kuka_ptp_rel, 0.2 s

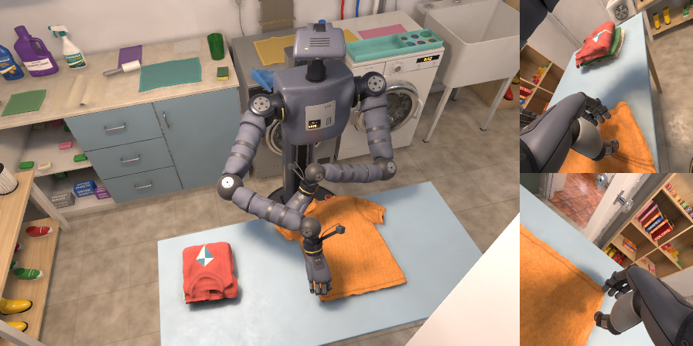R joints 69 38 -80 86 44 -63 56, 653 -185 57, -1 0 -100, 100 -1 -1, 37, tips 15 21 124, 21 73 125, 4 73 125, -13 74 122, -28 75 109. L joints 51 -2 -76 102 34 -78 29, 374 -196 61, -1 2 -100, -49 87 2, 38, tips 15 -20 125, 21 -73 125, 4 -73 125, -13 -74 122, -27 -75 109. Torso joints 671. Base. Camera 1121 -456 1237, -65 13 -75, 26 96 -6

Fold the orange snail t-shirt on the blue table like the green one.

R: PTP_REL {A1 -0.42, A2 -2.02, A3 -0.27, A4 -4.41, A5 -0.31, A6 1.98, A7 -0.97}
R: GRIP(36.5)
L: PTP_REL {A1 2.63, A2 -1.25, A3 -3.83, A4 -3.23, A5 1.11, A6 4.20, A7 2.26}
